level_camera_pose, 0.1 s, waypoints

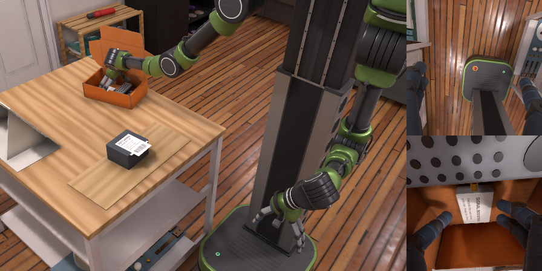R -394 1021 1599, -40 90 15, -34 0 -94, 63, tips 0 -40 145, 12 39 146, -12 39 146. L 276 934 713, -3 100 -4, -81 0 58, 126, tips 0 75 145, 12 -74 147, -12 -74 147. Base. Camera 1051, 4 63 78, 100 -6 0
R401755650460590515466500406063t500500500i500500500m500500500 L569733428497600496419500558126t500500500i500500500m500500500 B500500500

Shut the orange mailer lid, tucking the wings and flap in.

R402737650460590515466500406063t500499500 L569734428497600496419500558126 B501500500
